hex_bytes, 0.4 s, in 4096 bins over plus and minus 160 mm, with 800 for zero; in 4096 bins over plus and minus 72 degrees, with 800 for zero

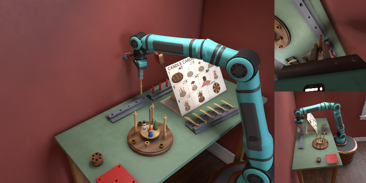R -10 767 1296, 0 100 0, -33 0 94, 14. Camera 961, -2 56 83, 100 4 0

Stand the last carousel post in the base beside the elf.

9A044F6788038077C8FF0
